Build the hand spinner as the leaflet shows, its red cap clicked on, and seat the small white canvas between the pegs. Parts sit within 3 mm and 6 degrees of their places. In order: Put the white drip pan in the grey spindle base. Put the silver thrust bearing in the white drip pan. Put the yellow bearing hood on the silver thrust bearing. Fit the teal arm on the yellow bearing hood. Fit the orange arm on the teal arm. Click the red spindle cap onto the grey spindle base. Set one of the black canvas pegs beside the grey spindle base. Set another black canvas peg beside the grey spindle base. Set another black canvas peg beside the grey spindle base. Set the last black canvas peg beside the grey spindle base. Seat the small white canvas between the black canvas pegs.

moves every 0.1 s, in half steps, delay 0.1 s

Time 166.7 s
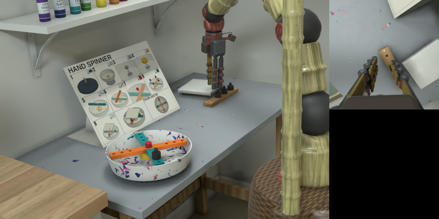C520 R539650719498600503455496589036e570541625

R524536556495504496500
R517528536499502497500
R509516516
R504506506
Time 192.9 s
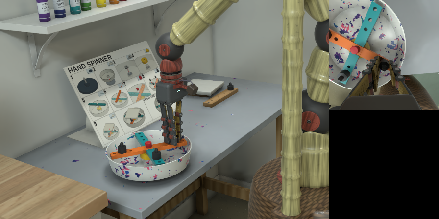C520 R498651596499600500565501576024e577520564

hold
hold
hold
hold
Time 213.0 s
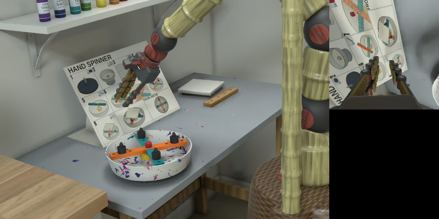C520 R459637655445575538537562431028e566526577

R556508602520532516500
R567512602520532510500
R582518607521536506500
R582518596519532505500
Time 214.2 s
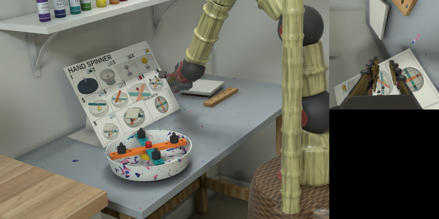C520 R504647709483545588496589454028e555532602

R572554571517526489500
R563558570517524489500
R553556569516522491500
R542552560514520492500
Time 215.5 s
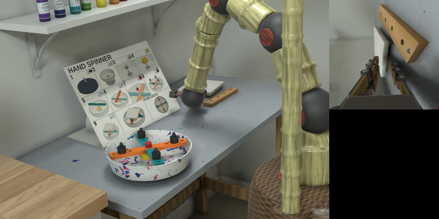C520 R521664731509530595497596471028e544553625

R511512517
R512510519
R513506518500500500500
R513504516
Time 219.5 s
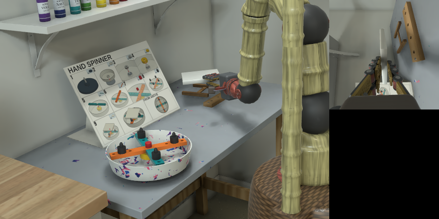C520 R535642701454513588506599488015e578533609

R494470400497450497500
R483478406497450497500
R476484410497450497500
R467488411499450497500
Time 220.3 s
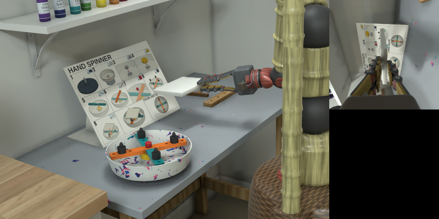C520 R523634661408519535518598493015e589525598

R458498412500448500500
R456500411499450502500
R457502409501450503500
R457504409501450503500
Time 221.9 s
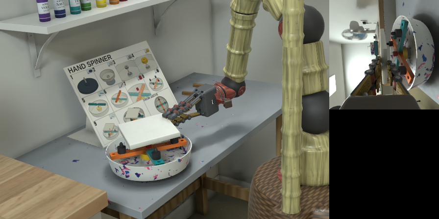C520 R496639604424512436509599508015e566535612

R495512496
R497516497501500498500
R501518498
R503518499
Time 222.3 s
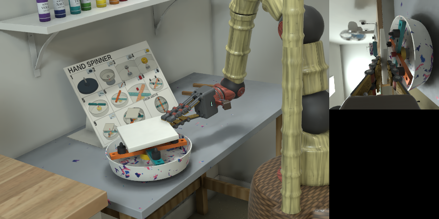C520 R495641603424514437511599509015e565535613

R502518501
R504516501
R502516501500502500510
R502512501500502500508
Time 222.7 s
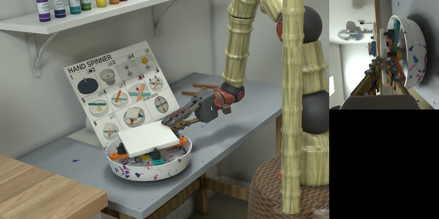C520 R495645603424513437510599508015e563539616

R502506501
hold
hold
hold
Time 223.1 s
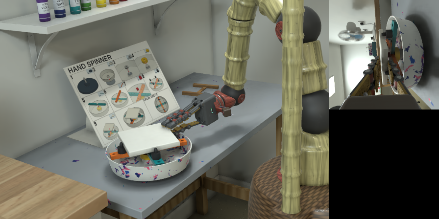C520 R495647603423513437510599508024e563539616

hold
Re491494507
hold
hold
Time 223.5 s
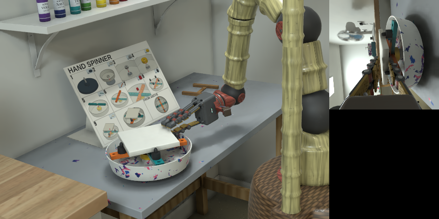C520 R495646603423514437511599509023e563539617

hold
R503506499
R504510500
R511508506
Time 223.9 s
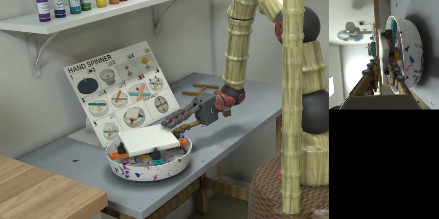C520 R495647603423514437511599509023e563539618

R519502513
R525496520
R530490522
R535482526503498499500
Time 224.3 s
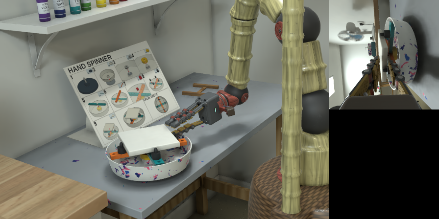C520 R499647606423514437511599508023e565540619

R538472529504498495527
R539456532507500492500
R538444529511500487500
R533448525511500487500
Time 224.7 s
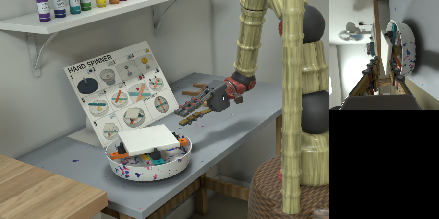C520 R507638613424521438516598514026e574531611

R525460518508500490500
R514480509504500495500
hold
R502500501
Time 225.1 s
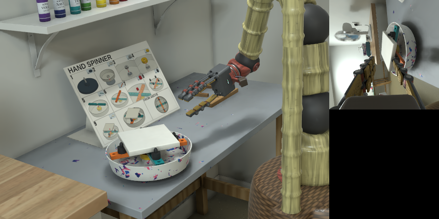C520 R510633616425528439521596518050e578526604

hold
hold
hold
hold
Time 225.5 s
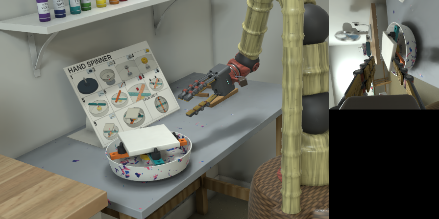C520 R510632616426527439521596518050e578526605

hold
hold
hold
hold
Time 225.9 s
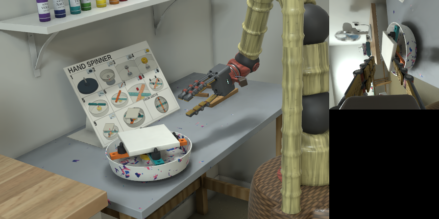C520 R510632616426527439521596518050e578526605

done
